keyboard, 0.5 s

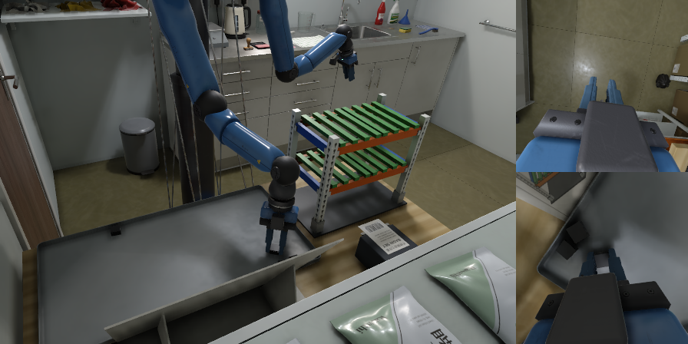R 83 711 693, -5 97 -24, -98 0 19, 25. L 470 557 1684, 34 92 19, 44 2 -90, 22. Base. Camera 730, 3 56 83, 100 -5 0

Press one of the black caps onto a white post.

R> d8 r69 s1 i1 q3 x25
